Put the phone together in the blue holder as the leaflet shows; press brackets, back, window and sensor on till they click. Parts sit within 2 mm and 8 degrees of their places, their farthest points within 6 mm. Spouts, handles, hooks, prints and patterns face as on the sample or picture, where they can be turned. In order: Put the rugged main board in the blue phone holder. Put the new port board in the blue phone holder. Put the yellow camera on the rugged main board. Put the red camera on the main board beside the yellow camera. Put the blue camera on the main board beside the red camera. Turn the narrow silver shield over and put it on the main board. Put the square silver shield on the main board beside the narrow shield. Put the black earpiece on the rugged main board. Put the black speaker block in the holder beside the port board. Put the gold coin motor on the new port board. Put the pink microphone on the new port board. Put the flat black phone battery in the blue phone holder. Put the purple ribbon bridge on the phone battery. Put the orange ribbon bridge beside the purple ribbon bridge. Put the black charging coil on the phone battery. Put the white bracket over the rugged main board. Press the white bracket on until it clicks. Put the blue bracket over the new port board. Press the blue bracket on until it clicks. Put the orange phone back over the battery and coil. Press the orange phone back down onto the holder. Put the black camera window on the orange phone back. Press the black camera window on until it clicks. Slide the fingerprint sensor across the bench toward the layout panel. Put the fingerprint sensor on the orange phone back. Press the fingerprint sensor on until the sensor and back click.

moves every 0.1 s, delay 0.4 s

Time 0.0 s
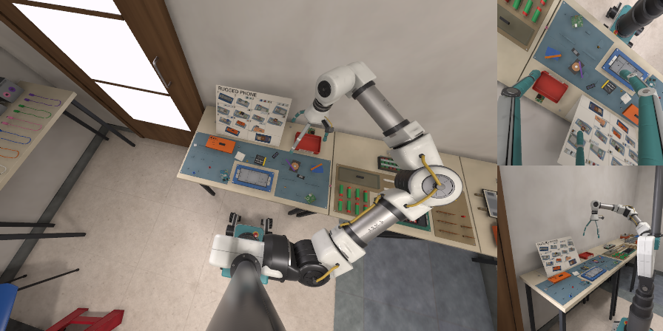C569 R564662346500600500401500516175t500404700i583548700m417548700e615604275

R499499499
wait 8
R498498499
R498497499t500506500i495497500m505497500
R498495499t500512500i490494500m510494500
Rt500511500i490494500m510494500
Rt500511500i491495500m509495500
Rt500511500i490495500m510495500
R499498499t500511500i491495500m509495500
Rt500511500i491495500m509495500
Rt500511500i491494500m509494500
Rt500511500i491494500m509494500
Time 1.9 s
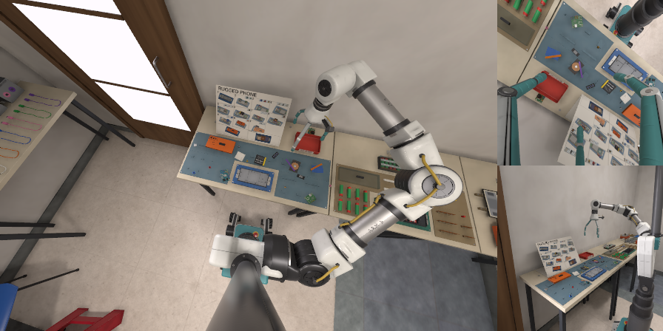C569 R564661346500600500401500516150t500419700i571541700m429541700e615603275

Rt500511500i490494500m510494500
R498498498t500511500i490495500m510495500
R497498498t500511500i490495500m510495500
Rt500512500i490494500m510494500
R498498499t500512490i490494495m510494495
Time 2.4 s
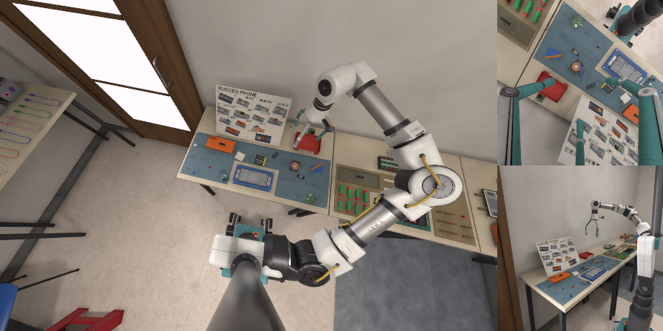C569 R564661346500600500401500516113t500438700i555531700m445531700e615603275

Rt500512478i490494484m510494484
Rt500512471i490494473m510494473
Rt500511480i491495475m509495475
Rt500511491i491495486m509495486
Rt500509498i491495495m509495495
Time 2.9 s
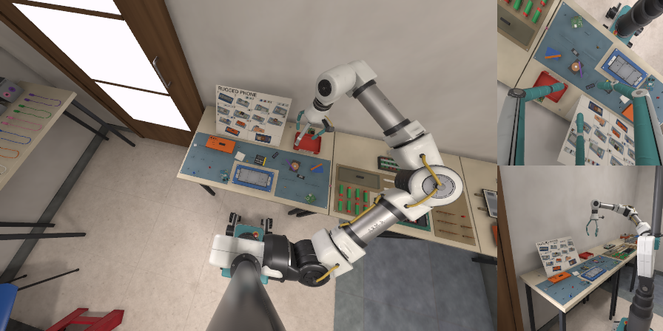C569 R563661346500600500401500516073t500459697i538522698m462522698e615603275

Ri495497499m505497499
Rt500501500i499499500m501499500
Rt500507497i492496496m508496496 B500503500
Rt500502499i497498499m503498499 B501510500
Rt500506497i492495496m508495496 B503521500
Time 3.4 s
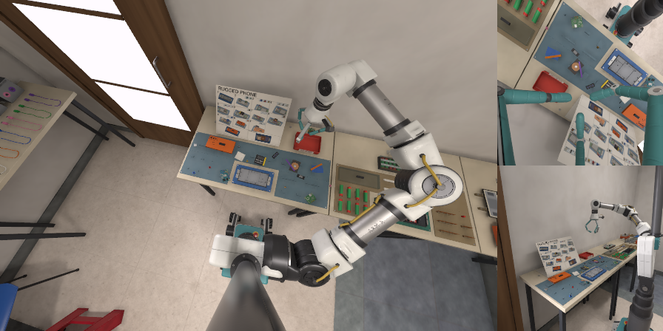C569 R563661346500600500401500516033t500478667i521512668m479512668e615603275

Rt500496502i503501502m497501502 B504532500
Rt500496502 B505543500
B506551500
B507558499
B507562500
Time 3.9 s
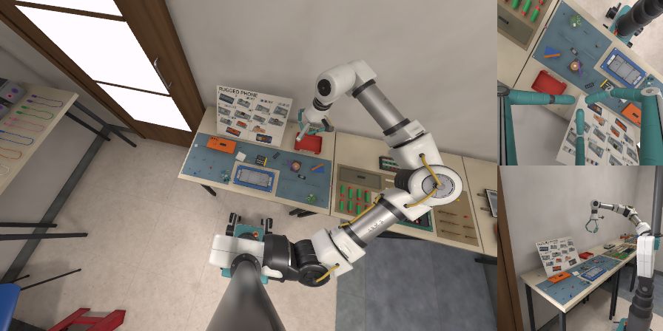C569 R562661346499600500401499516018t500484665i513508665m487508665e611603276

B508565500
B508565500
B508565500
B507562500
R501499498 B507558500
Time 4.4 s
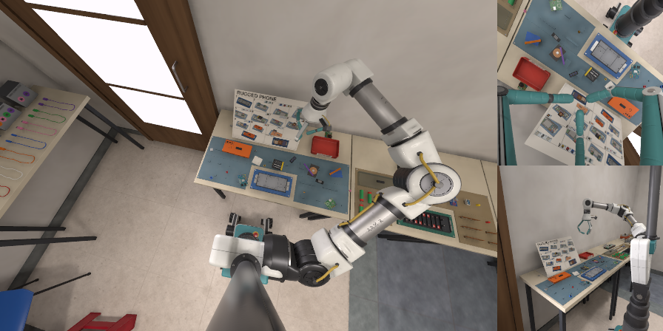C569 R561661346500600500401500516025t500481667i517509667m483509667e611602276

B506552500
B505545500
B504535500
B503525500
B502513500
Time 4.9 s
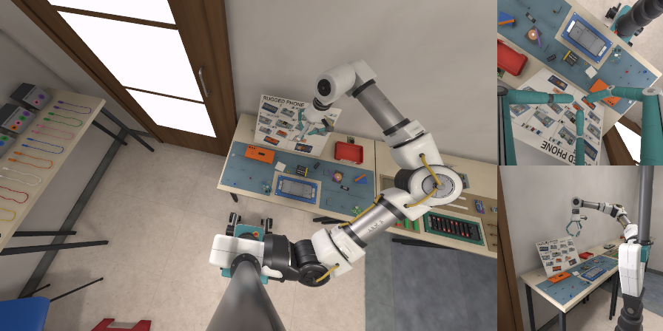C569 R563660346500600500401500516026t500481667i517509667m483509667e616603275

hold
hold
hold
hold
hold
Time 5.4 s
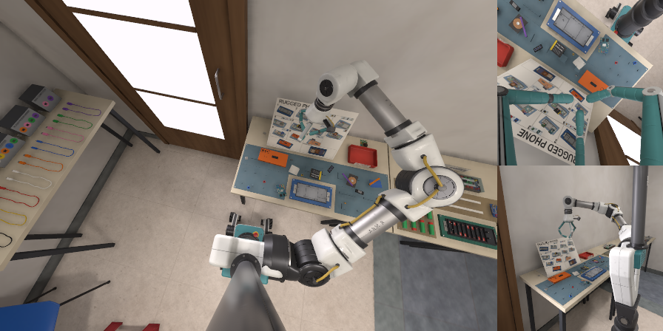C569 R566660346500600500401500516026t500481667i517509667m483509667e619603274

hold
hold
hold
hold
hold
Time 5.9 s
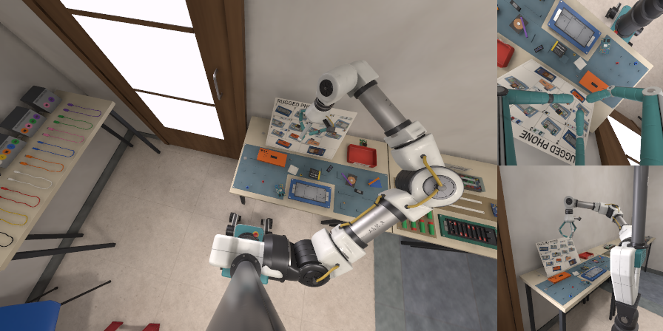C569 R564661346500600500401500516026t500481667i517509667m483509667e615603274

R499491498i499500500m501500500
R498486497500498500500t500506497i493496497m507496497
R497491493501490500500t500502500i498499500m502499500
R496503488501479501500t500505498i494497498m506497498
R495517483501468502500t500499502i502501502m498501502
R494527479501461502500
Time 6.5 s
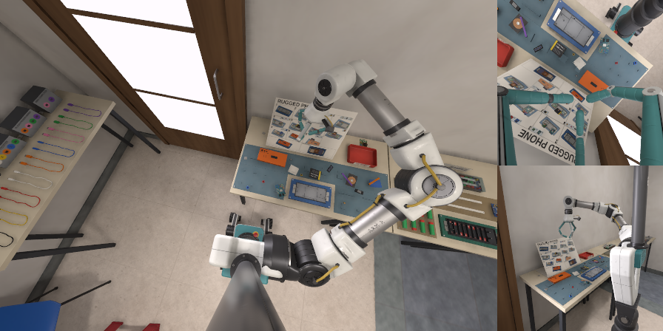C569 R563660346500600500401500516025t500481667i517509667m483509667e615603275

R493532477502457502500
R493534476502456502500e521524490
R493534475502455502500e520523489
R493534475502455502500
R493534475503455502500
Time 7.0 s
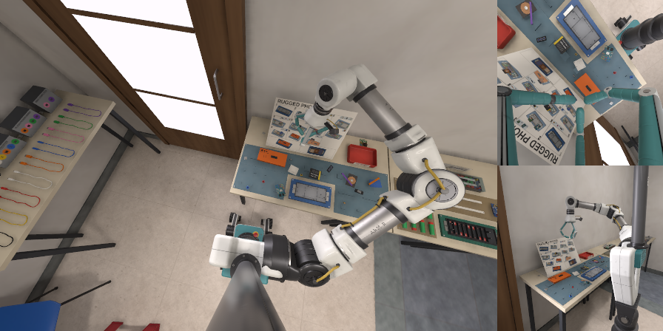C569 R562662342498600501401498487018t500484667i513507667m487507667e618606273

R493534475503455502500
R493534476504455502500
R493535476504455502500
R493535476504455502500e516524487
R493535475504455502500e514523487
